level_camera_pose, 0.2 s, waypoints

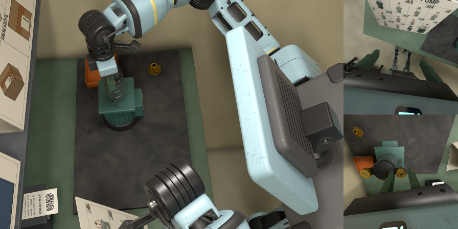R -210 1071 809, 1 100 -1, 29 -1 -96, 35. L -20 877 302, 0 100 0, -22 0 98, 110. Base. Camera 1337, -3 84 54, 100 4 0
R448768452501600499529499404035 L495719326500600500478500598110 B500500500

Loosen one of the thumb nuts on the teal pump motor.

R448768452500600500480500402035
